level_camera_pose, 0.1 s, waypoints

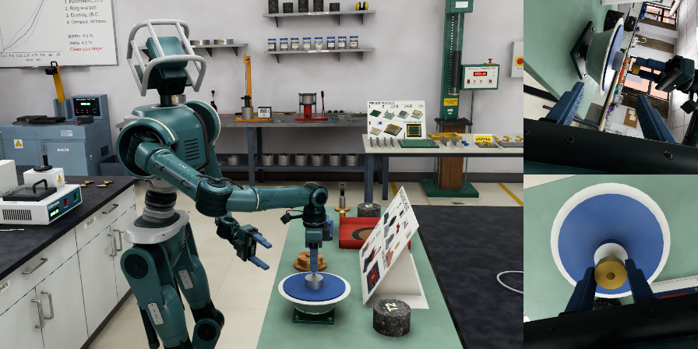R 133 643 1435, -1 100 1, 12 0 99, 39. L -7 679 1586, 65 20 -74, 13 -98 -15, 70. Base. Camera 1564, -1 25 97, 100 3 0
R533661609499600501512500599039 L498670646565520426513402485070 B500500500

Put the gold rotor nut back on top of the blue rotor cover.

R533664609500600501513500599029 L498670646565519426513402485070
